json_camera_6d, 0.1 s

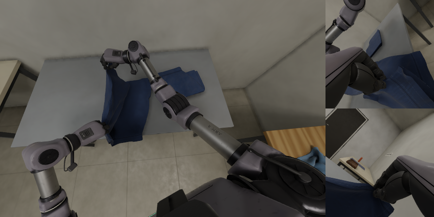R -316 -230 607, -68 21 70, -73 -18 -66, 0, tips 15 37 125, 21 49 125, 5 49 126, -11 47 121, -28 48 110. L -289 113 543, -10 4 99, -86 50 -10, 0, tips 14 -38 125, 21 -52 126, 5 -52 128, -11 -48 122, -28 -48 109. Base. Head -25 69. Camera 726, 0 -36 -93
{"right": {"position": [-0.316, -0.230, 0.607], "rotation": [0.011, 0.960, -0.280, -0.733, -0.183, -0.656], "gripper": 0.000, "thumb": [0.015, 0.037, 0.125], "index": [0.021, 0.049, 0.125], "middle": [0.005, 0.049, 0.126], "ring": [-0.011, 0.047, 0.121], "little": [-0.028, 0.048, 0.110]}, "left": {"position": [-0.289, 0.113, 0.543], "rotation": [0.496, 0.868, 0.014, -0.863, 0.495, -0.101], "gripper": 0.000, "thumb": [0.014, -0.038, 0.125], "index": [0.021, -0.052, 0.126], "middle": [0.005, -0.052, 0.128], "ring": [-0.011, -0.048, 0.122], "little": [-0.028, -0.048, 0.109]}, "base": [0.000, 0.000, 0.000], "head": [-0.436, 1.199]}

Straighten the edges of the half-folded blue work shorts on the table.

{"right": {"position": [-0.342, -0.233, 0.590], "rotation": [0.004, 0.960, -0.280, -0.683, -0.201, -0.702], "gripper": 0.000, "thumb": [0.019, 0.071, 0.109], "index": [0.019, 0.031, 0.117], "middle": [0.005, 0.038, 0.120], "ring": [-0.010, 0.047, 0.121], "little": [-0.029, 0.049, 0.110]}, "left": {"position": [-0.308, 0.113, 0.534], "rotation": [0.503, 0.864, 0.024, -0.857, 0.503, -0.111], "gripper": 0.000, "thumb": [0.019, -0.073, 0.108], "index": [0.020, -0.034, 0.118], "middle": [0.005, -0.038, 0.120], "ring": [-0.011, -0.047, 0.122], "little": [-0.028, -0.049, 0.109]}, "base": [0.000, 0.000, 0.000], "head": [-0.435, 1.199]}
